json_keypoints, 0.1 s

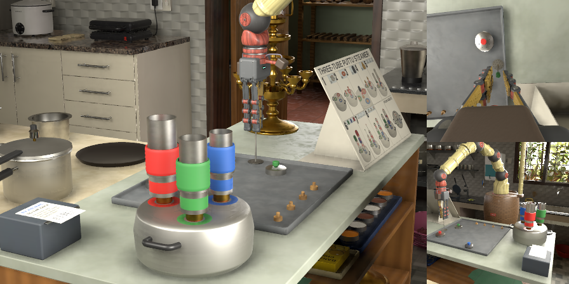R 720 -139 118, -1 0 -100, 1 -100 0, 26. Base. Camera -153 1505 571, 50 -82 -26, -85 -52 -1
{"arm": {"points": [721.1, -139.1, 238.4, 719.7, -115.9, 118.4, 720.3, -162.2, 118.4]}, "base": [0.0, 0.0, 0.000]}

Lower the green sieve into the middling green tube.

{"arm": {"points": [721.1, -139.1, 238.3, 720.0, -125.4, 118.3, 720.4, -152.7, 118.3]}}
